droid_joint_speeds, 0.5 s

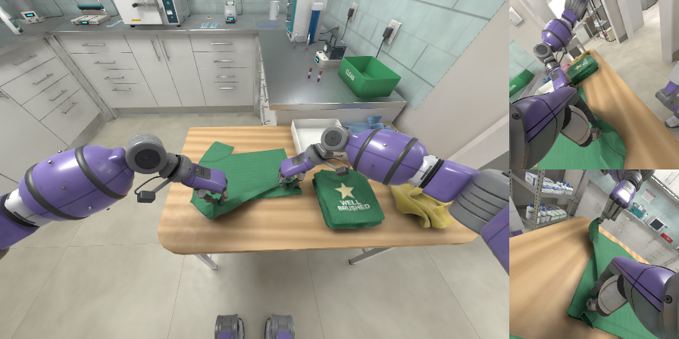R joints 82 43 -77 85 101 -58 -65, 483 -120 817, 0 0 -100, -4 100 0, 0, tips 15 37 124, 16 60 125, 6 44 73, -10 40 65. L joints 66 55 -56 118 82 -62 -32, 389 109 880, -1 0 -100, -12 99 0, 0, tips 16 -39 122, 17 -55 124, 6 -45 63, -10 -43 56. Torso joints 443. Base. Head 0 52. Camera 157 0 1320, 62 0 -78, 0 -100 0

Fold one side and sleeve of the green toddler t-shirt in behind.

[0.00, 0.00, 0.00, 0.00, 0.00, 0.00, 0.00, 0.97, 0.000, 0.000, 0.000, 0.000, 0.000, 0.000, 0.000, 0.000, 0.000, 0.000, 0.000, 0.000, 0.06, -0.13, 0.01, -0.35, 0.10, -0.04, -0.26, 1.00, 0.000, 0.000, 0.000, 0.000, 0.000, 0.000, 0.000, 0.000, 0.000, 0.000, 0.000, 0.000, 0.000, 0.000, 0.000, 0.000, 0.00, 0.00]
